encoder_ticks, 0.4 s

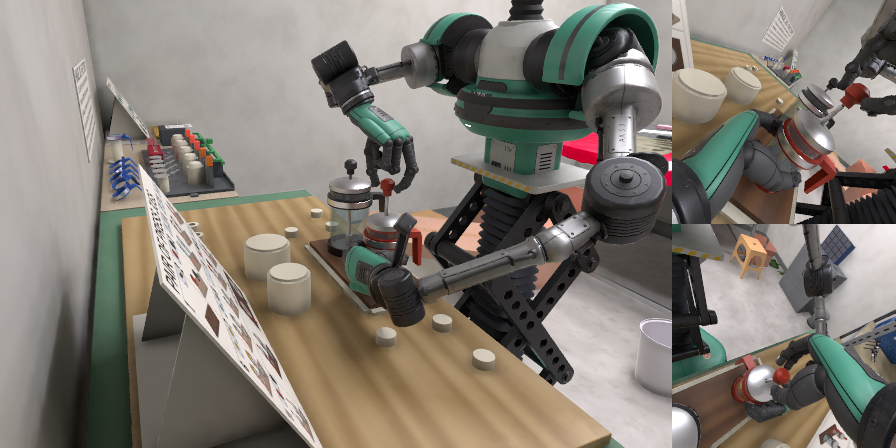R joints 78 12 -72 84 104 -82 -55, 384 111 229, 0 -1 -100, -57 82 -1, 32, tips 15 23 124, 24 70 125, 7 71 126, -10 40 66, -22 40 59. L joints 43 44 -62 68 144 -79 -28, 390 118 94, -75 -61 -24, -63 77 0, 62, tips 15 -9 124, 24 -86 126, 6 -86 125, -10 -43 56, -22 -42 51. Torso joints 324. Base. Camera 799 831 466, -38 -85 -36, -92 40 1
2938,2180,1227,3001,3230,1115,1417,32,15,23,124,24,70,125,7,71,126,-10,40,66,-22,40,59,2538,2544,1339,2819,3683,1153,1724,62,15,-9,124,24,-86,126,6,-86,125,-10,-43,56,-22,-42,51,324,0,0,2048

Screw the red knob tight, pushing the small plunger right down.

2965,2043,1225,2797,3285,899,1063,32,15,24,124,24,70,125,7,71,126,-10,40,66,-21,39,59,2538,2544,1339,2820,3682,1155,1725,48,16,-23,123,24,-80,126,6,-79,124,-10,-43,56,-22,-42,52,324,0,0,2048
